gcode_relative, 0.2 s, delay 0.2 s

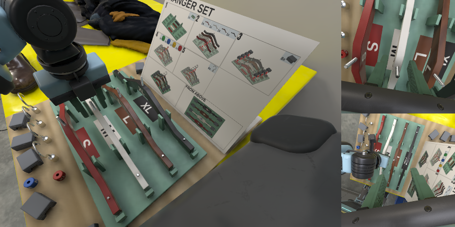R 555 -139 458, 13 18 -97, 59 -81 -7, 46. L 523 -19 126, 10 2 -99, 10 -99 -1, 36. Base. Head -34 52. Camera 218 -42 410, 51 -34 -79, -56 -83 0

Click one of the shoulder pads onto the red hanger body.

T2 G91 G1 X-5.1 Y9.5 Z28.3 A-0.2 B0.7 C1.5 S51.2
